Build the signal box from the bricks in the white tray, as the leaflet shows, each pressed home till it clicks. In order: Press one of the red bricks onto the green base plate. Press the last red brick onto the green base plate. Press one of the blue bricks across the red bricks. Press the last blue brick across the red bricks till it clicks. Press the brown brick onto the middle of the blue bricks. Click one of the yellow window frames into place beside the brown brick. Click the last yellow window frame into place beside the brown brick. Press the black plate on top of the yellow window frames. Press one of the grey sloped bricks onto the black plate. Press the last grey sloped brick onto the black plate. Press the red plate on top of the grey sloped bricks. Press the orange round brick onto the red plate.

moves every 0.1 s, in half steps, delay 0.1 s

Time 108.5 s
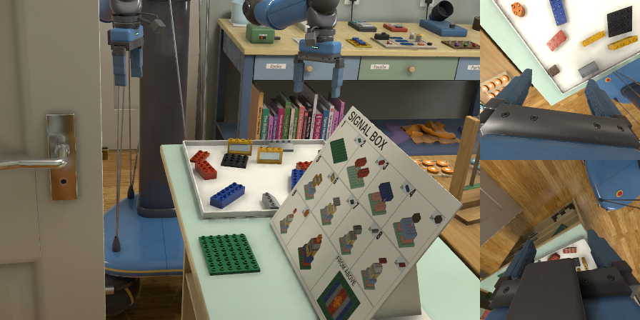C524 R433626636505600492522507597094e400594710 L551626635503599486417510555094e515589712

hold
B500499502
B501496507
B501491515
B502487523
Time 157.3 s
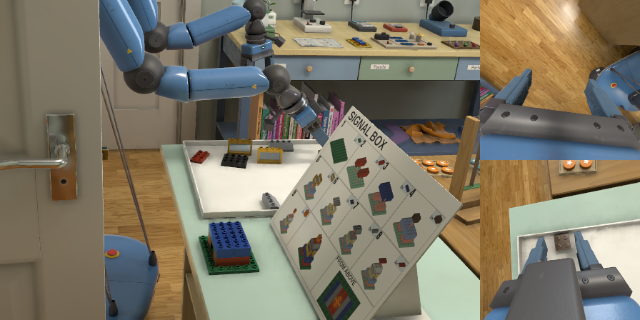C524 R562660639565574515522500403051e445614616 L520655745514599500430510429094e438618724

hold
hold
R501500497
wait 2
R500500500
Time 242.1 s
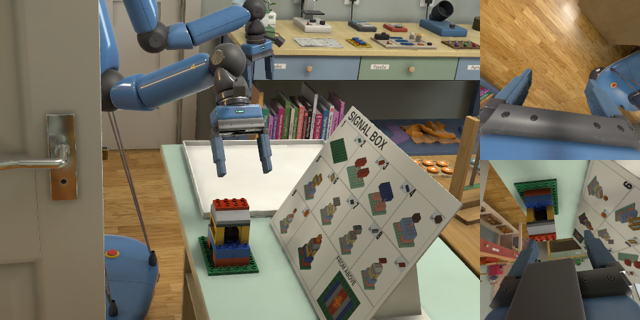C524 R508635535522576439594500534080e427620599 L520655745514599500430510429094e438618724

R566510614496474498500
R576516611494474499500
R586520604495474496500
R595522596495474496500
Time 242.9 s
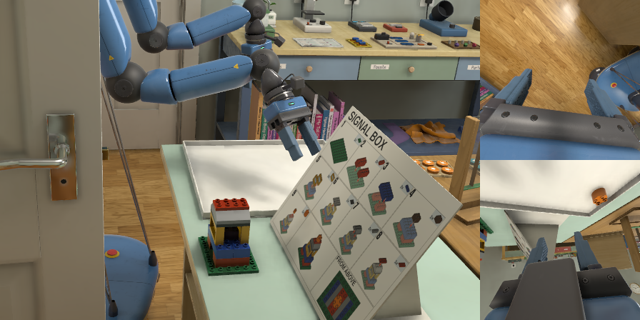C524 R545645579548570447574501567050e436618609 L520655745514599500430510429094e438618724

R600554538497480495500
R583558523498484497500
R553550509501490497500
R528536499
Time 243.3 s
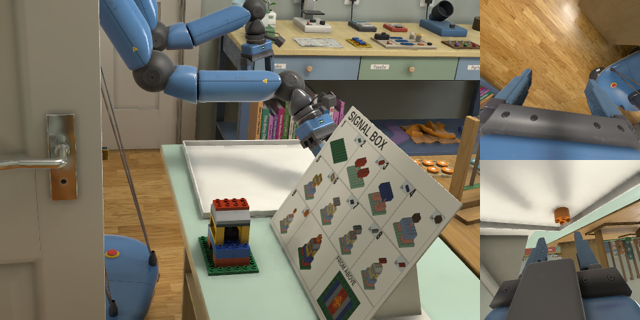C524 R565656587556567451565501576050e452611611 L520655745514599500430510429094e438618724

R510520494
hold
R499500498
hold
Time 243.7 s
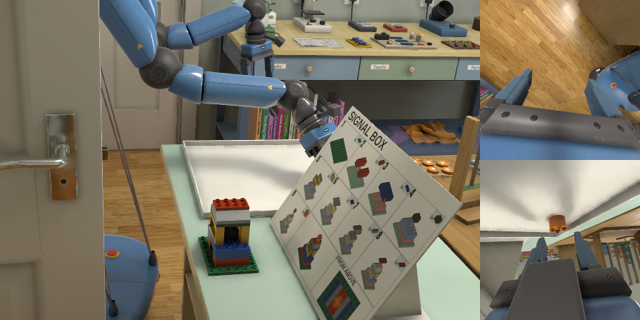C524 R568660587557567452564500577050e455609611 L520655745514599500430510429094e438618724

hold
R502506496
R504514495
R506520494
R507522493
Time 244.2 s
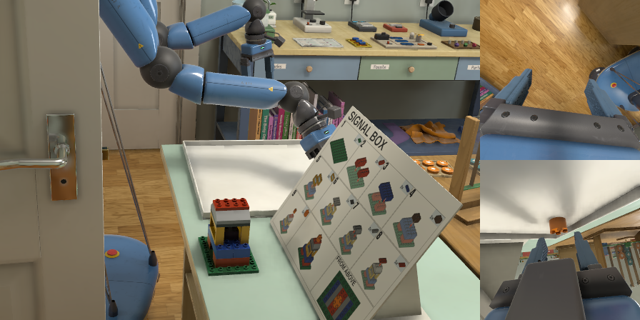C524 R568662586557567452564500577050e456608611 L520655745514599500430510429094e438618724

R507520493
R505516497500500500460
R503508498500500500460
R502502499500500500460
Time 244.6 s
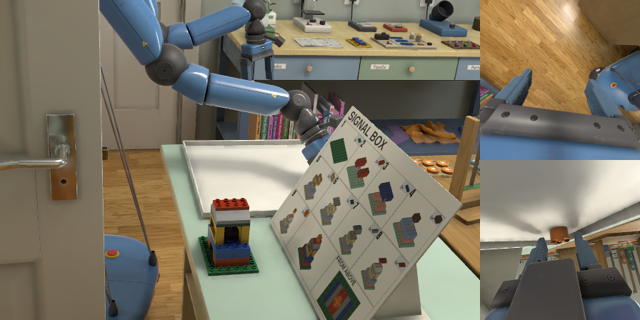C524 R570666585557567452564500577050e459606610 L520655745514599500430510429094e438618724

hold
hold
R498500501500500500463
hold
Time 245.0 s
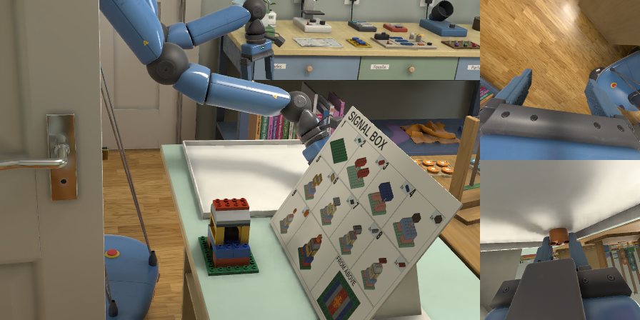C524 R570667585557567452564500577031e460606610 L520655745514599500430510429094e438618724

hold
R500500500
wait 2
R500482500
R496462498
R483442492500506500500
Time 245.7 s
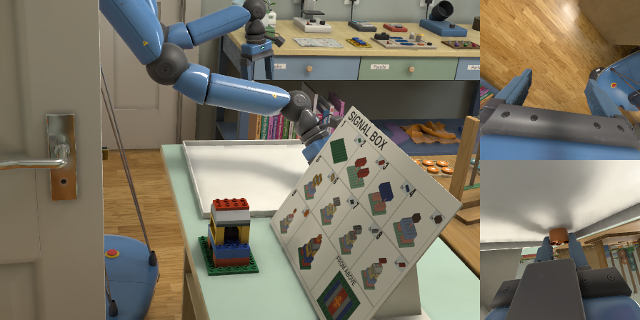C524 R570665585557567452564500577030e459606610 L520655745514599500430510429094e438618724

R462426482499514498500
R433420469500524500500
R409426454498532501500
R397436443498538501500
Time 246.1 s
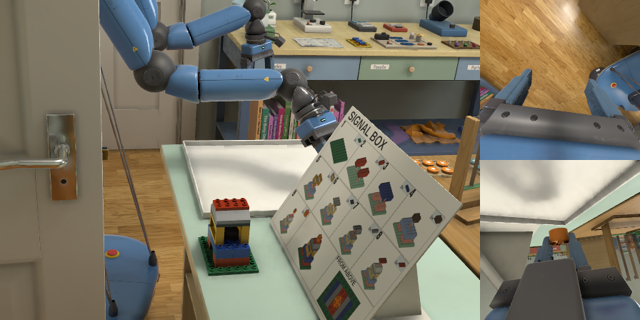C524 R561650581552567447572499570030e451611610 L520655745514599500430510429094e438618724

R391448434498542501500
R390458425500544500500
R392464417500546500500
R397470409498548501500
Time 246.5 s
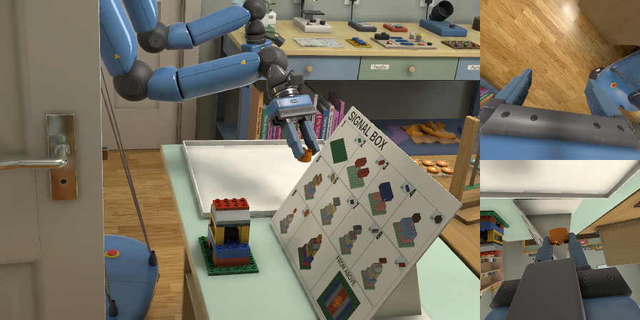C524 R538638567534567434589499546030e440617608 L520655745514599500430510429094e438618724

R403474403498548501500
R412480395499548503500
R420486390498548501500
R427492385498546501500
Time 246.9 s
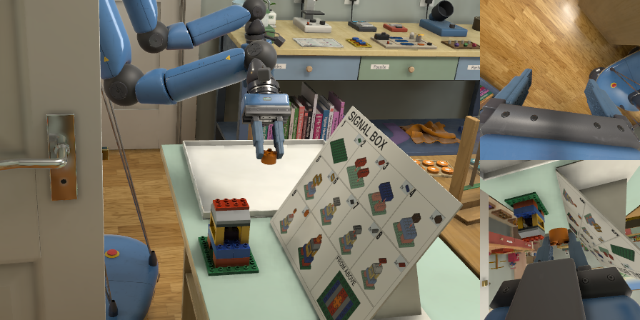C524 R517632546509567427599500512030e437618603 L520655745514599500430510429094e438618724

R436496384500544500500
R448502396500540500500
R461510416498532501500
R475516442498522501500
